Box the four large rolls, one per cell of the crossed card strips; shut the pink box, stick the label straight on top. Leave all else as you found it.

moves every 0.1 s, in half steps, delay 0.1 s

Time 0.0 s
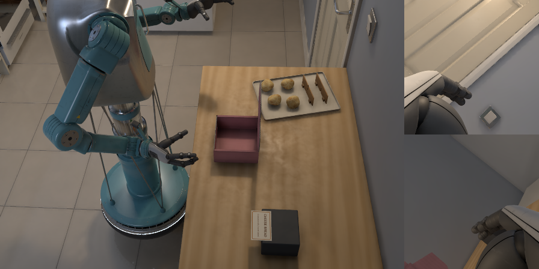C549 R473793490595485528527492404096t515488623i521606624m504606625e382754474 L501747612561483423425518436096t515512623i521394624m504394625e386778649

hold
B500499497
B501498488
B503497477
B505495465
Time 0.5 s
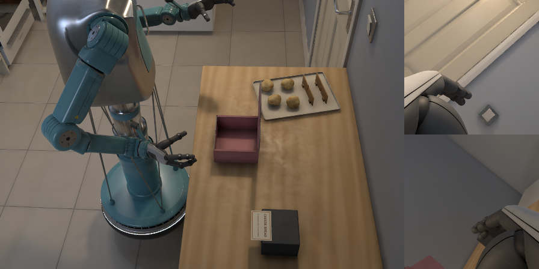C549 R471793488595485526525492403096t515488623i521606624m504606625e380754474 L502747609559483421423518438096t515512623i521394624m504394625e387778649

B506492455
B506491446
B507490438
B508489431
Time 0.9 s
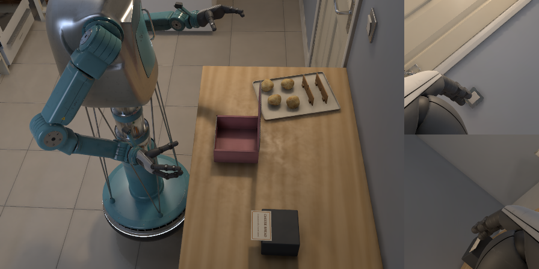C549 R459793474598485509508492401096t515488623i521606624m504606625e367754476 L510747588545483412414518452096t515512623i521394624m504394625e404778646

B508487427
B509487424
B509487423
B509487423
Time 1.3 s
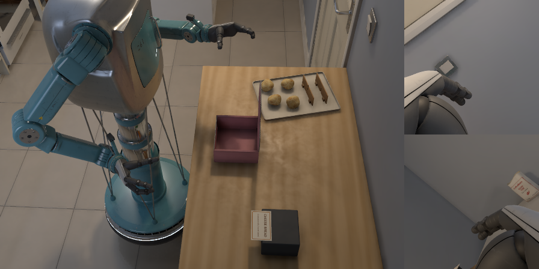C549 R442793460598485489488492401096t515488623i521606624m504606625e354754480 L515747562527483405406518470096t515512623i521394624m504394625e420778641

B508488426
B508489430
B507489436
B506490443
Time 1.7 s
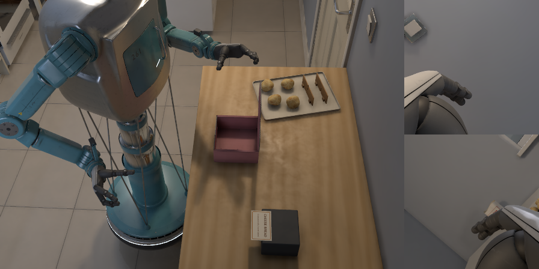C549 R420793450594485468467492406096t515488623i521606624m504606625e338754488 L514747533505483402402518492096t515512623i521394624m504394625e439778631

B505492452
B505494463
B503496474
B502498485
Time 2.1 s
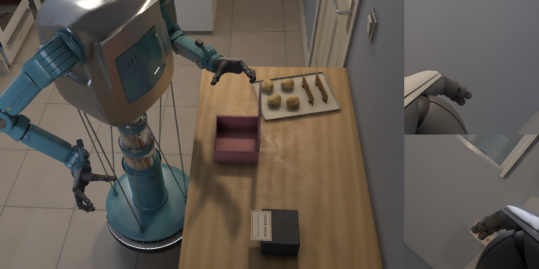C549 R405793445588485455454492412096t515488623i521606624m504606625e328754497 L509747514491483402402518506096t515512623i521394624m504394625e451778620

hold
hold
hold
hold
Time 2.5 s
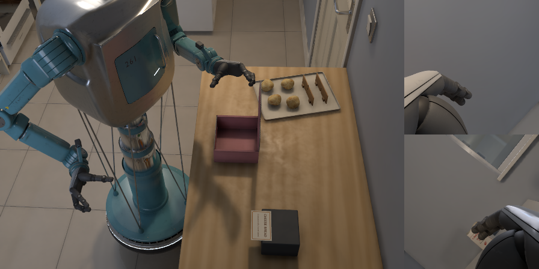C549 R404793445588485454453492412096t515488623i521606624m504606625e328754497 L509747513490483402402518507096t515512623i521394624m504394625e452778620

hold
L520506517507498502500t500496501i500504501m500504500
L542512535515496502500t500490501i500510501m500510500
L562518552523494501500t500489501i500512501m500512500
L573522561527494503500t500488500i500512500m500512500
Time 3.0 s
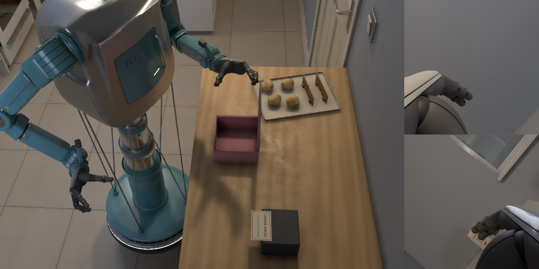C549 R404793445588485454453492412096t515488623i521606624m504606625e328754497 L515749518492490401402516506089t515505624i521402626m504400625e457775626

L578524564530494503500t500488500i500511500m500512500
L578526567530492503500t500488500i500511500m500512500
L578530567531492505500t500487500i500511500m500512500
L575536567532492503500t500488500i500511500m500512500
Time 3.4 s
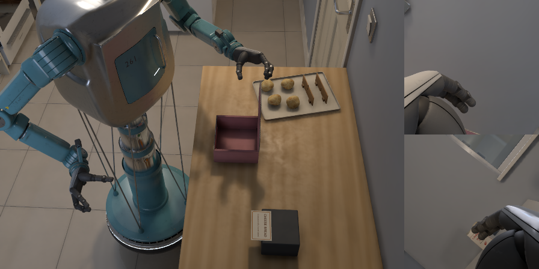C549 R404793445588485454453492412096t515488623i521606624m504606625e328754497 L531755532497511401401513505061t515491624i521416626m504415625e470766641

L573538567532490503500t500489500i500512500m500512500
L571542565531490502500t500491500i500512500m500512500
L568546565532492503500t500491500i500511500m500511500e546434542
L568546565532492503500t500491500i500506500m500505500e546432537
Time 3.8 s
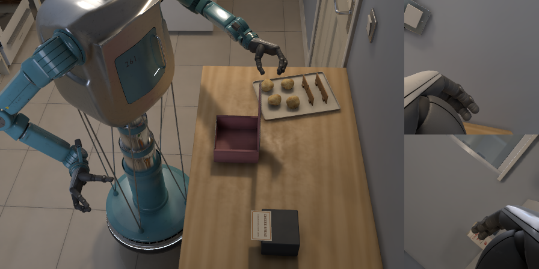C549 R404793445588485454453492412096t515488623i521606624m504606625e328754497 L545763544502530405401510502036t515480624i521428626m504428625e478756649

L567548563532490503500t500497500i500504500m500504500e542440527
L564552563531490502500t500496500e539448516
L564554563531492502500t500495499i500505499m500503499e538454509
L566554562531492502500t500498500i500501500m500501500
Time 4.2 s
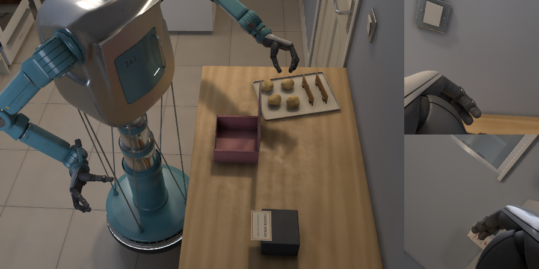C549 R404793445588485454453492412096t515488623i521606624m504606625e328754497 L559774558506551414400508498023t515473625i521435626m504435625e487743655

L564556560531492502500t500499500
L563558559531492502500i500498500
L562562557531492502500
L560564556531490502500
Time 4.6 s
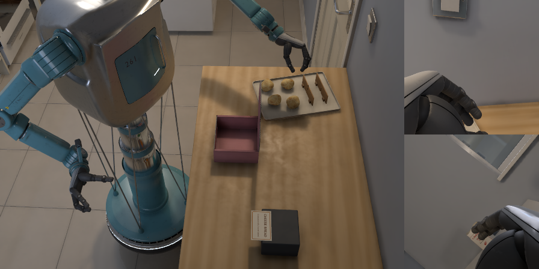C549 R404793445588485454453492412096t515488623i521606624m504606625e328754497 L573786572509569428400507494019t515471624i521437626m504436625e495736654

L555568550530490503500
L546570542530492503500
L530560527523494501500
L513548512514496501500
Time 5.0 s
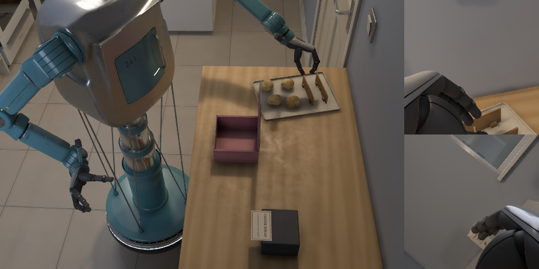C549 R404793445588485454453492412096t515488623i521606624m504606625e328754497 L585801583512583445401507490020t515471624i521436625m504436625e500738648

L503528503
L501508499503500500500
hold
L500500500
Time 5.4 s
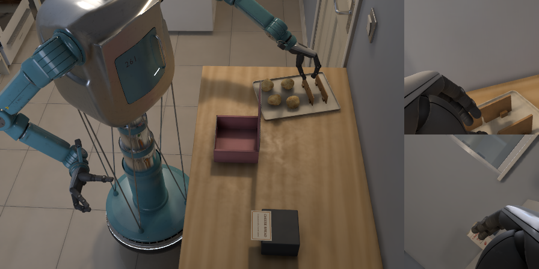C549 R404793445588485454453492412096t515488623i521606624m504606625e328754497 L586808585512586451401507489020t515471624i521436625m504436625e501742645

hold
L500512500
L499534499
L499548499
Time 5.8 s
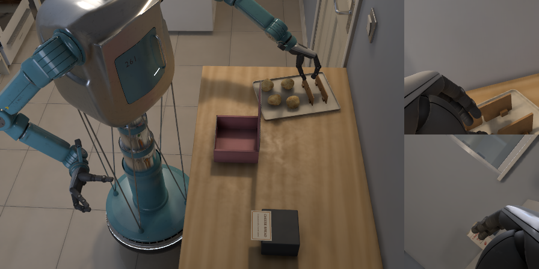C549 R404793445588485454453492412096t515488623i521606624m504606625e328754497 L587809585512587451401507489020t515471624i521436625m504436625e501742644

L499548499
L500534500
hold
hold
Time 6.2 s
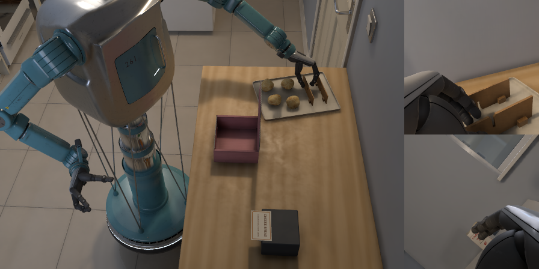C549 R404793445588485454453492412096t515488623i521606624m504606625e328754497 L586818585512586451401507489020t515471624i521436625m504436625e501747640

hold
Lt500495500i500504500m500505500
hold
Lt500495500i500505500m500505500
Lt500495500i500505500m500506500
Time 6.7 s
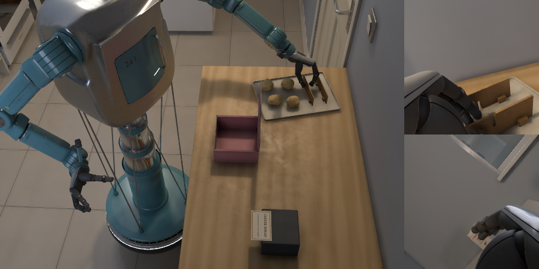C549 R404793445588485454453492412096t515488623i521606624m504606625e328754497 L586818585512587451401507489014t515468625i521438625m504439626e501748640

Lt500495500i500505500m500505500
Lt500495500i500505500m500506500
Lt500495500i500505500m500506500
Lt499500500i500505500
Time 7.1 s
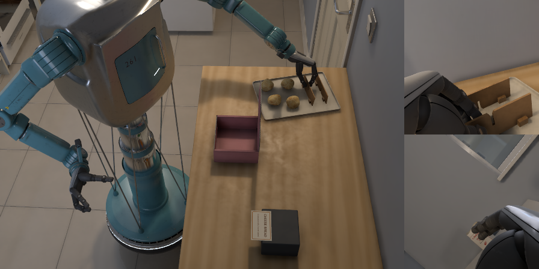C549 R404793445588485454453492412096t515488623i521606624m504606625e328754497 L586818585512587451401507489003t515463625i521444625m504445626e501748640

L500488500t500497499i500501499m500501499
L500466500t500493497i500503498m500501498
L491444502500502500500t501487496i499504498m500501498
L474434504496506501500i499506498m500503498
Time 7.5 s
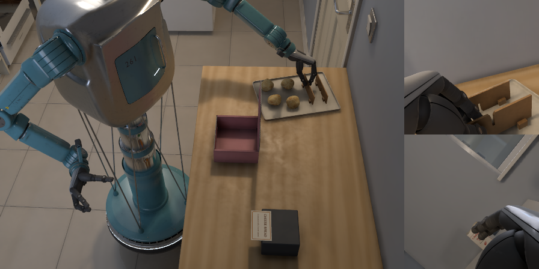C549 R404793445588485454453492412096t515488623i521606624m504606625e328754497 L586815585512587451401507489000t515462625i521446625m504448625e500746642

L446438508494508502500t501490497e485434561
L419448511493510504500i500507497
L406460509491510505500
L405472502490508504500
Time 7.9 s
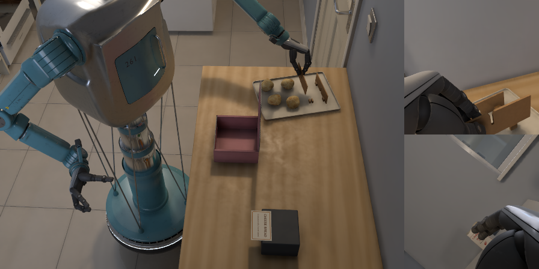C549 R404793445588485454453492412096t515488623i521606624m504606625e328754497 L576802586509585448400506493000t515460624i521446625m504447625e497734653

L407480497490508504500
L402488489493508504500e450486534
L395494481496508504500e442504528
L394502471499506501500e435526520
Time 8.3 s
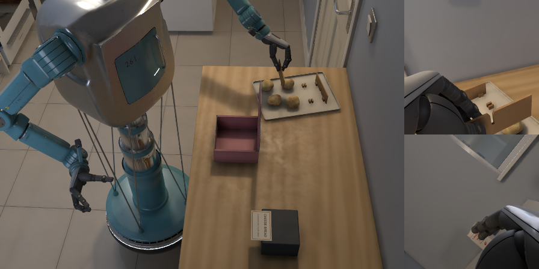C549 R404793445588485454453492412096t515488623i521606624m504606625e328754497 L556797585504582443400503499000t515460624i521446625m504447625e488727663

L397506460500506500500e440538511
L407508444500506500500e453550496
L416506427500506500500e471558483
L432500411501504499500
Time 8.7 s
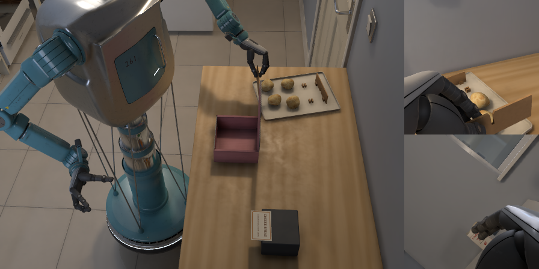C549 R404793445588485454453492412096t515488623i521606624m504606625e328754497 L532798575501582442400503503000t515460624i521446625m504447625e474738664

L445496402504504499500
L458494396506504500500
L467492393506504500500
L474490389506504498500
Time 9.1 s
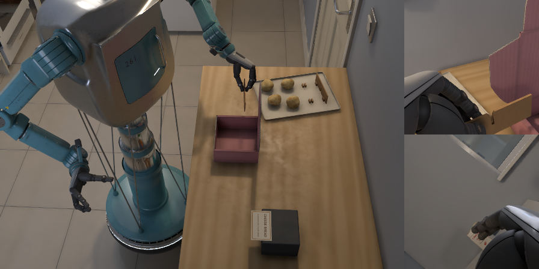C549 R404793445588485454453492412096t515488623i521606624m504606625e328754497 L521797554500583445400504506000t515460624i521446625m504447625e474757650

L478490388506504498500e516578392
L481494391506506498500
L483500400504506499500
L486514427503504500500
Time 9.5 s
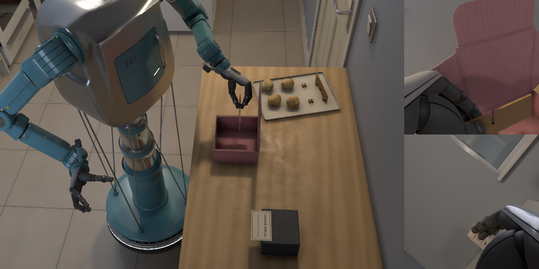C549 R404793445588485454453492412096t515488623i521606624m504606625e328754497 L517796534500586448401505509000t515460624i521446625m504447625e477769632

L491524457503504500500
L497518481
hold
L500500500
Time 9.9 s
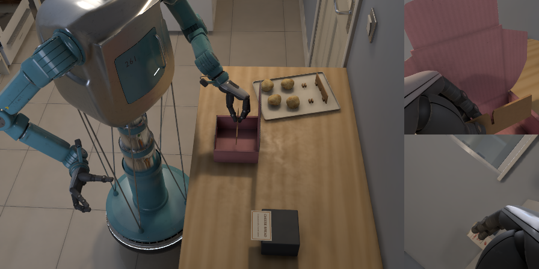C549 R404793445588485454453492412096t515488623i521606624m504606625e328754497 L515799523499587450401505511000t515460624i521446625m504447625e476774621

hold
hold
L497522500497498497500
L494544500498496494500
L493558501e478506506
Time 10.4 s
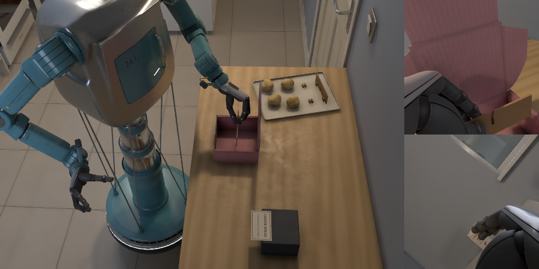C549 R404793445588485454453492412096t515488623i521606624m504606625e328754497 L514802523501586449401507511000t515460624i521446625m504447625e475774621

L499560501e487502503
L501558501e490502501
L500552500
L500538500
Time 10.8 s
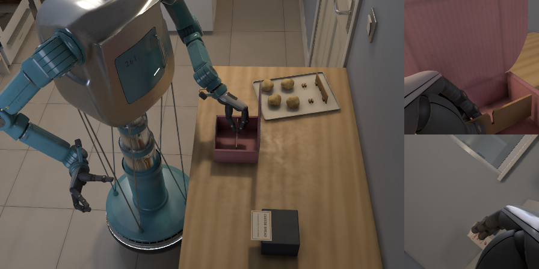C549 R404793445588485454453492412096t515488623i521606624m504606625e328754497 L514814523502586449401508510000t515460624i521446625m504447625e471775621

L500524500
L500512500
hold
hold
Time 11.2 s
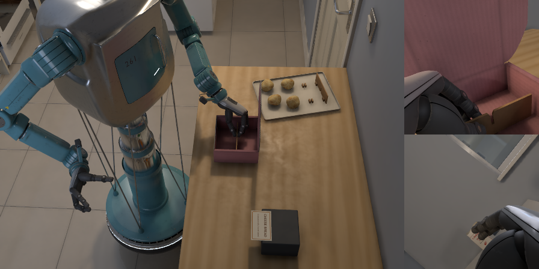C549 R404793445588485454453492412096t515488623i521606624m504606625e328754497 L514818523502586449401508510000t516460624i521446625m504447625e470775621

Lt500495498i500503499m500502499
Lt499500500i499500500m500501500
Lt500501500i500499500m500499500
Lt500501500i500498500m500498500
Lt500502500i500498500m500497500
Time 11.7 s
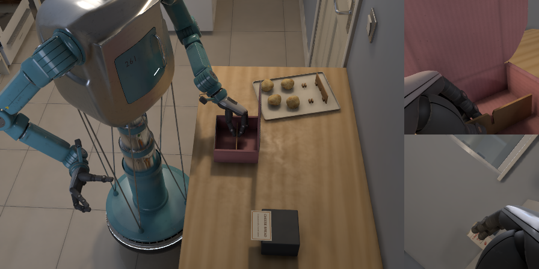C549 R404793445588485454453492412096t515488623i521606624m504606625e328754497 L514819523502586449401508510000t515461625i521445625m504447625e470775621

Lt500503500i500497500m500497500
Lt500507500i500493500m500493500
Li500495500
Lt500504500
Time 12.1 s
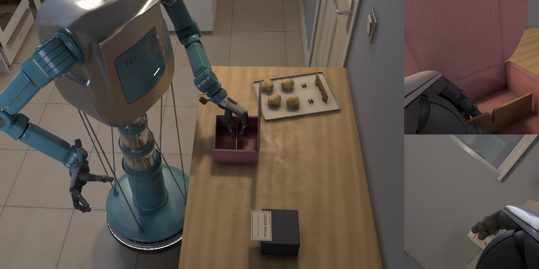C549 R404793445588485454453492412096t515488623i521606624m504606625e328754497 L514819523502586449401508510007t515465625i521442625m504443625e470776621

Li500499500
hold
hold
hold
